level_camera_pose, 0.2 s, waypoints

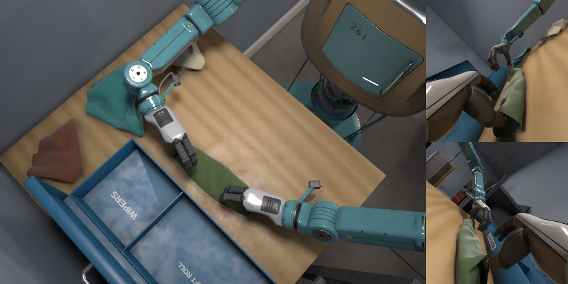R -58 852 224, 31 79 -53, 40 -61 -68, 48, tips 15 15 125, 21 78 125, 4 78 125. L 66 890 125, -49 86 14, 83 51 -23, 47, tips 15 -16 124, 21 -78 125, 4 -78 126. Base. Camera 1773, 1 96 29, 100 -1 0
R485713306531579447540439432048t500500500i500500500m500500500 L517723281451586514583551477047t500500500i500500500m500500500 B500500500

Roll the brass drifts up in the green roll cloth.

R485713306531579447540439432049 L517723281451586514583551477048t501499500i500501500m500501500
